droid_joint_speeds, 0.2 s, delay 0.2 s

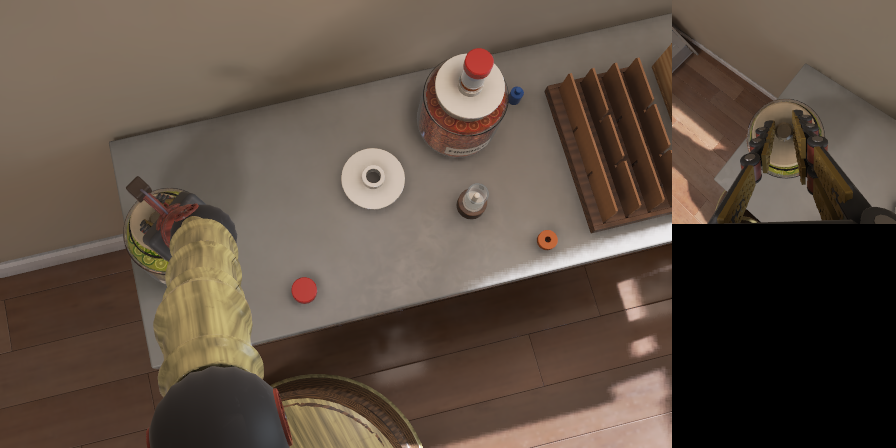R joints 12 1 14 133 74 18 75, 509 -20 229, 47 20 -86, 39 -92 0, 23. Torso joints 202. Camera 96 -102 1486, 21 -12 -97, -49 -87 0

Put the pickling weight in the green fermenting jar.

[0.00, -0.01, 0.17, -0.09, 0.22, -0.02, -0.23, 1.00, 0.000]
